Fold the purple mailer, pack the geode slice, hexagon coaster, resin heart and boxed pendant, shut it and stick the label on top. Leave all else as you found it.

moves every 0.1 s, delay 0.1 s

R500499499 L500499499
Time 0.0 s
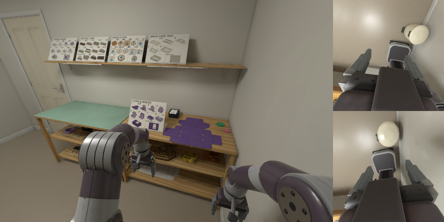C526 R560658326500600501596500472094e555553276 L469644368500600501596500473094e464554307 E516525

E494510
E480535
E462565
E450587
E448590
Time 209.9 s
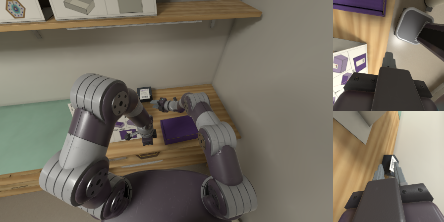C553 R472677403421541546465409520030e528600333 L474671325500600503516503401000e464551296 E500552

B504499501
B515498505
B530496510
B540494513
B543494514
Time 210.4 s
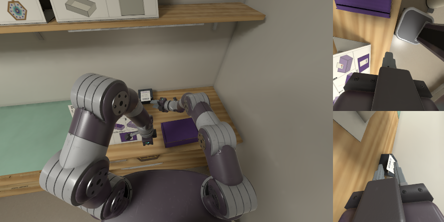C552 R472676404421541546465409520030e528600334 L474671327500600504516504401000e464551297 E500552

B539495512
B528496509
hold
hold
hold
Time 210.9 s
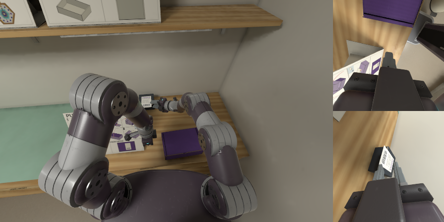C553 R472677401421541546465409521030e528599331 L474671323500600503516503401000e464551293 E500552

hold
hold
hold
hold
hold
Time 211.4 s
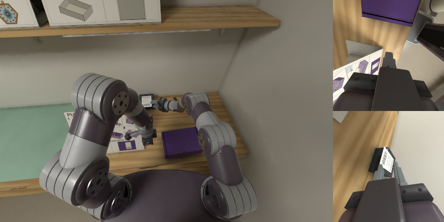C553 R472677403421541546465409521030e528600333 L474671325500600503516503401000e464551295 E500552

hold
hold
R505504499504499507500
R508509498508499514500
R507513497509500516500
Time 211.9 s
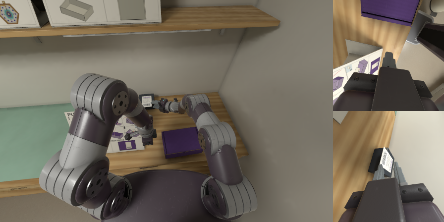C553 R473678403418534547471406517030e529602334 L474671325500600503516503401000e464551296 E500552

R503514498509500516500
R498516500509500517500
R495515501509500516500
R489510504506500510500
R484503508502501504492
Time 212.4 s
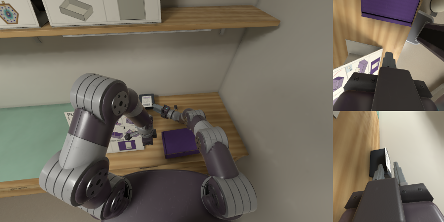C553 R472686403413502549498400501030e532628334 L474671325500600503516503401000e464551296 E500552

R484500507
R488499506
R493499503
R498499500
hold
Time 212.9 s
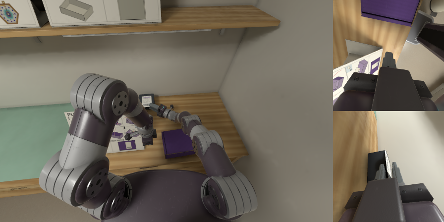C553 R466686407413500549500400500022e528637332 L474671325500600503516503401000e464551296 E500552

hold
hold
R500499499501500500478
hold
R500499499500500500500
hold
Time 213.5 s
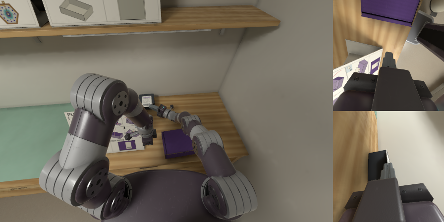C553 R466687407413500550500400500000e528637332 L474671325500600503516503401000e464551296 E500552

R499495499499500498500
R498489500498500496500
R496482501497500495500
R495476501497499494500
R496473501497499494500
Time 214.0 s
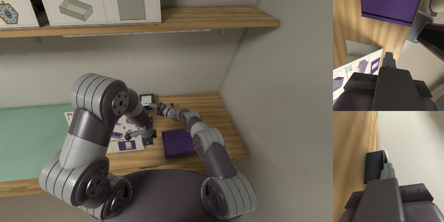C553 R465682408414505550495400503000e527628333 L474671325500600503516503401000e464551296 E500552

R497472500497500495500
R499479499498500497500
R500489499
R500497499
R500499499500499500500
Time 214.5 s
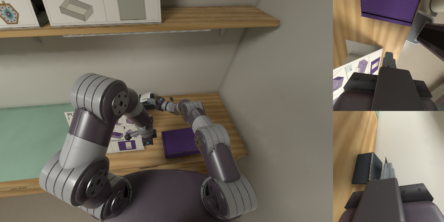C553 R464671408414514550488401507000e526613335 L474671325500600503516503401000e464551296 E500552

hold
hold
R505498493
R511498485
R520499474
